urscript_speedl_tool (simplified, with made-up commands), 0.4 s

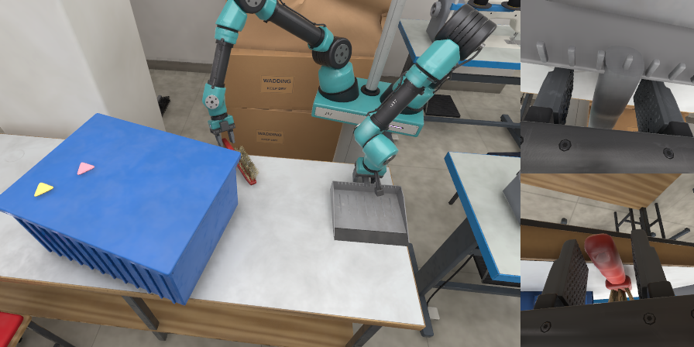R -131 893 972, 22 88 -41, 88 -1 47, 42. L 398 877 767, 2 97 26, -100 0 9, 56. Camera 1668, 1 75 67, 100 -1 0

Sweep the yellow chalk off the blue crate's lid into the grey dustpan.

right: speedl(in_tool([0.017, 0.000, -0.004, 0.01, -0.73, 0.00]), a=5)
right: rq_move(142)
left: speedl(in_tool([0.000, 0.000, 0.000, 0.00, 0.00, 0.00]), a=5)
left: rq_move(103)
